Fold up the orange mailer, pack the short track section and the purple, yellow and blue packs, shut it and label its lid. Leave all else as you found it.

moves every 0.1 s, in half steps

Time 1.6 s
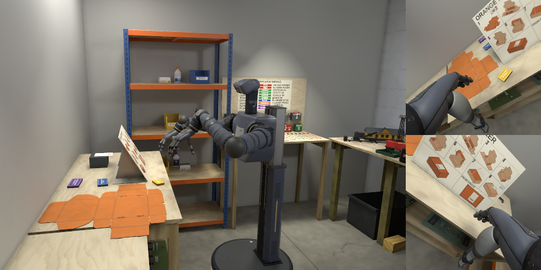C511 R441623753500600500403500474096t515488623i521606624m504606625r487607622l472604602e513596821 L473598631500600500597500526096t515512623i521394624m504394625r487393622l472396602e537574571

hold
R500494500 L500494500
R500482500e500482500 L500482500e500482500
R500466500e500464500 L500464500e500464500
R502452500e498456500 L502452500e500456500
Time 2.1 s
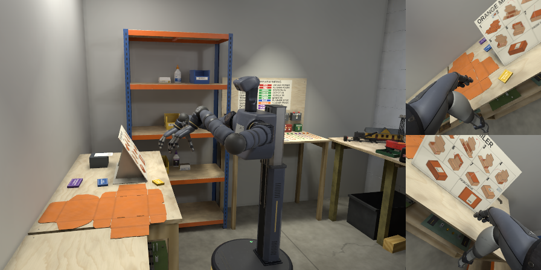C511 R441617753500600500403500474096t515488623i521606624m504606625r487607622l472604602e513592821 L473592631500600500597500526096t515512623i521394624m504394625r487393622l472396602e536570571

R502454500e498462500 L502454500e500460500
R500458500e498466498 L500460500e500462500
R498460500e500462498 L500462500e500462500
R500460500e500456500 L500460500e500460500
R502466500e502460500 L500466500e502462498
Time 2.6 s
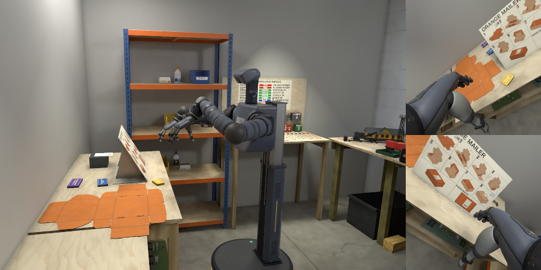C511 R441606753500600500403500474096t515488623i521606624m504606625r487607622l472604602e513581821 L473580632500600500597500526096t515512623i521394624m504394625r487393622l472396602e536559572

R500480500e504470501 L500480500e502474498
hold
R500502498
hold
hold
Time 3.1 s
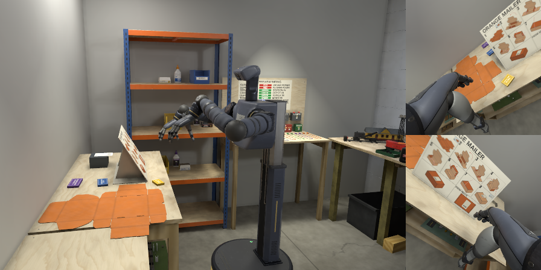C511 R441605753500600500403500474096t515488623i521606624m504606625r487607622l472604602e513578821 L473579631500600500597500526096t515512623i521394624m504394625r487393622l472396602e536556571

hold
B500500502
B500500509
B500500518
B500500527
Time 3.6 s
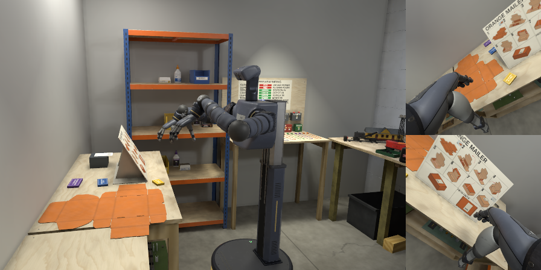C511 R440604748500600500404500470096t515488623i521606624m504606625r487607622l472604602e510578819 L475579628500600500596500530096t515512623i521394624m504394625r487393622l472396602e540556570

L503500496 B500500535
R500498498 L503500496 B500500543
B500500550
R501500498 B500500556
L501500498 B500500562
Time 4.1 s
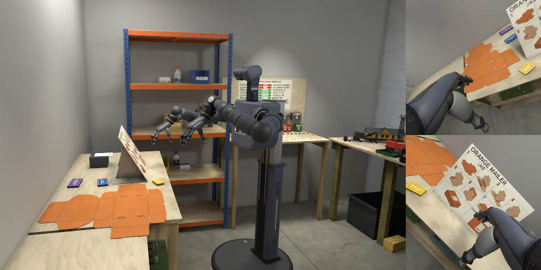C511 R433605721500600500412500453096t515488623i521606624m504606625r487607622l472604602e491578805 L491579609500600500588500547096t515512623i521394624m504394625r487393622l472396602e563556565

R501498498 B500500568
R501498498 B500500572
L503498499 B500500576
R501500498 B500500578
B500500580
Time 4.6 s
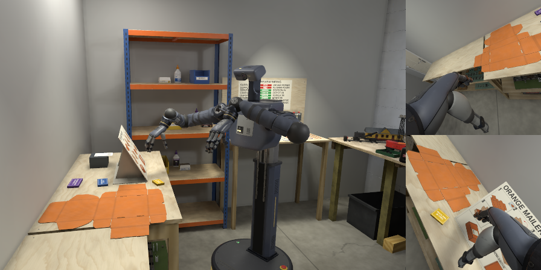C511 R434604677500600500428500430096t515488623i521606624m504606625r487607622l472604602e465578775 L521579587500600500572500570096t515512623i521394624m504394625r487393622l472396602e602556565

B500500581
B500500581
B500500580
B500500578
B500500575
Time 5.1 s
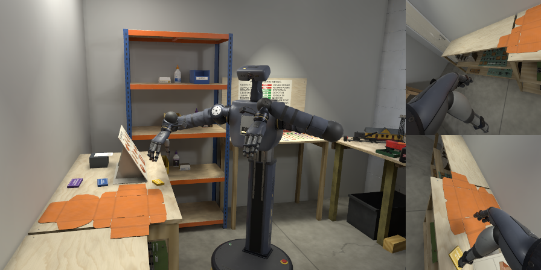C511 R448604633500600500453500412096t515488623i521606624m504606625r487607622l472604602e448578736 L558579573500600500547500588096t515512623i521394624m504394625r487393622l472396602e642556577

B500500571
B500500566
B500500560
B500500554
R499500503 L498500501 B500500547
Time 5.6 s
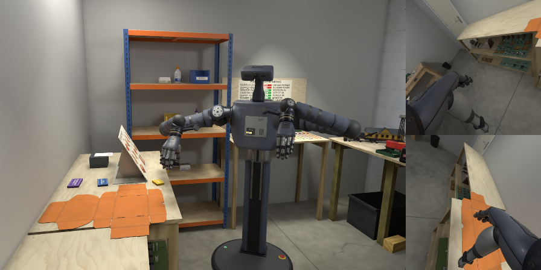C511 R467604604500600500475500403096t515488623i521606624m504606625r487607622l472604602e444578702 L588579571500600500526500597096t515512623i521394624m504394625r487393622l472396602e670556595

B500500540
B500500532
R498498501 L498500501 B500500524
B500500515
R497500503 L496500501
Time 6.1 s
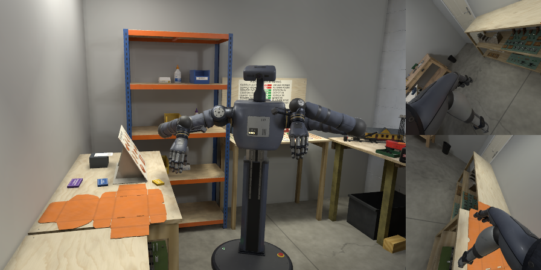C511 R477604594500600500484500401096t515488623i521606624m504606625r487607622l472604602e444578687 L600579572500600500516500599096t515512623i521394624m504394625r487393622l472396602e681556606

hold
R498500501
hold
hold
hold
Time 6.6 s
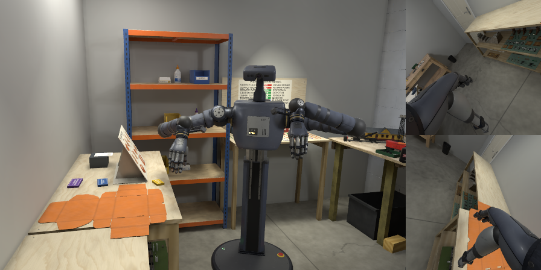C511 R476604594500600500484500401096t515488623i521606624m504606625r487607622l472604602e444578688 L600579572500600500516500599096t515512623i521394624m504394625r487393622l472396602e681556605

B503500500
B510500500
B517500500
B524500500
B532500500
